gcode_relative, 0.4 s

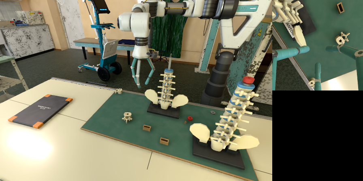R 548 -490 916, -1 0 -100, 56 -83 0, 45, tips 0 -29 199, 25 14 199, -24 15 200. Base. Camera 1148 -297 1253, -80 -30 -52, -34 94 -1

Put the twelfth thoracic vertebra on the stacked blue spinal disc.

G91 G1 X48.7 Y-24.1 Z-67.0 A-0.2 B0.0 C-28.0 S44.8
